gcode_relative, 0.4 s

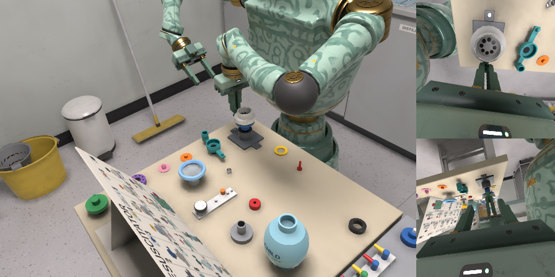R 334 -153 145, 0 84 -54, -100 0 0, 54. L 332 2 102, -1 -2 -100, 99 -15 0, 7. Base. Camera 881 707 712, -41 -66 -63, -80 59 -10

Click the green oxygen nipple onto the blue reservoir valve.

T2 G91 G1 X0.4 Y0.9 Z-1.5 A0.0 B0.0 C0.0 S4.7
